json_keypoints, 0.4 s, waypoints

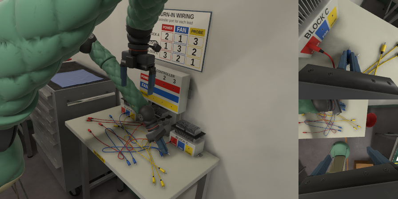R 530 -233 1220, 0 0 -100, 20 -98 0, 110. L 763 -198 822, 17 -55 -82, -96 -29 0, 11. Base. Camera 69 -782 1476, 64 66 -39, 74 -67 6
{"right": {"points": [530.4, -233.1, 1339.7, 517.4, -169.2, 1219.8, 543.6, -296.6, 1219.6]}, "left": {"points": [742.7, -131.1, 920.1, 748.3, -202.0, 822.3, 777.7, -193.1, 822.2]}, "base": [0.0, 0.0, 0.000]}

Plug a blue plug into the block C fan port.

{"right": {"points": [529.4, -233.3, 1340.2, 516.4, -169.4, 1220.3, 542.5, -296.7, 1220.0]}, "left": {"points": [707.8, -142.5, 942.8, 732.6, -209.7, 846.0, 750.4, -200.2, 846.1]}}
